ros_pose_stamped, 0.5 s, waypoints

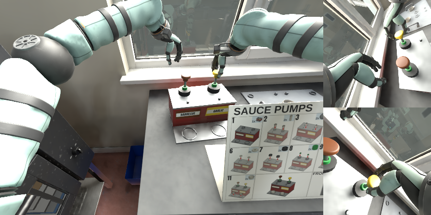R 707 -85 225, 0 1 -100, 98 22 0, 36, tips 13 12 105, 20 61 105, 5 62 105. L 692 95 271, -1 -1 -100, -83 55 0, 27, tips 12 -19 104, 20 -59 105, 6 -59 105. Base. Head 13 31. Camera 190 21 484, 70 19 -68, 22 -97 -5
right_pose: {position: {x: 0.7070, y: -0.0855, z: 0.2253}, orientation: {x: -0.626, y: -0.780, z: -0.001, w: 0.003}}
right_gripper: {position: 0.0363}
right_thumb: {thumb_x: 0.0128, thumb_y: 0.0124, thumb_z: 0.1047}
right_index: {index_x: 0.0204, index_y: 0.0605, index_z: 0.1055}
right_middle: {middle_x: 0.0053, middle_y: 0.0621, middle_z: 0.1054}
left_pose: {position: {x: 0.6923, y: 0.0951, z: 0.2713}, orientation: {x: 0.473, y: -0.881, z: 0.002, w: 0.004}}
left_gripper: {position: 0.0272}
left_thumb: {thumb_x: 0.0125, thumb_y: -0.0194, thumb_z: 0.1043}
left_index: {index_x: 0.0198, index_y: -0.0592, index_z: 0.1051}
left_middle: {middle_x: 0.0056, middle_y: -0.0592, middle_z: 0.1050}
base: {forward: 0.0000, left: 0.0000, turn_left: 0.000}
head: {pan: 0.228, tilt: 0.549}

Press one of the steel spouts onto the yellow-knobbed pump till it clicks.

right_pose: {position: {x: 0.7145, y: -0.1141, z: 0.2993}, orientation: {x: -0.617, y: -0.787, z: -0.001, w: 0.004}}
right_gripper: {position: 0.0254}
right_thumb: {thumb_x: 0.0129, thumb_y: 0.0193, thumb_z: 0.1046}
right_index: {index_x: 0.0203, index_y: 0.0591, index_z: 0.1054}
right_middle: {middle_x: 0.0053, middle_y: 0.0596, middle_z: 0.1052}
left_pose: {position: {x: 0.6916, y: 0.0951, z: 0.2720}, orientation: {x: 0.473, y: -0.881, z: 0.002, w: 0.004}}
left_gripper: {position: 0.0275}
left_thumb: {thumb_x: 0.0125, thumb_y: -0.0193, thumb_z: 0.1044}
left_index: {index_x: 0.0198, index_y: -0.0594, index_z: 0.1052}
left_middle: {middle_x: 0.0051, middle_y: -0.0600, middle_z: 0.1055}
base: {forward: 0.0002, left: 0.0000, turn_left: 0.000}
